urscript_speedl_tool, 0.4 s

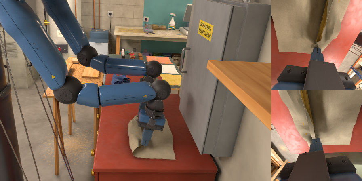R 71 561 797, -17 99 -1, 98 17 3, 2. L 60 554 1007, -17 98 -1, -98 -17 -7, 2. Base. Camera 1530, 2 40 92, 100 -6 0

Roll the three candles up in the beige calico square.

speedl(in_tool([-0.007, 0.015, 0.006, 0.00, 0.00, -0.05]), a=5) # right
rq_move(243) # right
speedl(in_tool([-0.009, -0.017, 0.009, 0.00, 0.00, 0.05]), a=5) # left
rq_move(254) # left
set_base([0.000, 0.000, 0.000])
